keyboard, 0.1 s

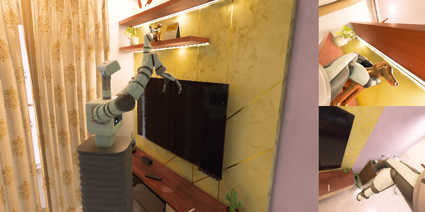R 71 135 1105, 6 98 20, 96 0 -28, 76, tips 13 -5 105, 18 84 105, 3 84 106. L -11 -339 1899, 80 -42 43, 53 18 -83, 32, tips 11 -19 104, 15 -62 105, 1 -65 105. Camera 1672, 0 20 98, 100 -1 0

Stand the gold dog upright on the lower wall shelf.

L> d1 f2 x15
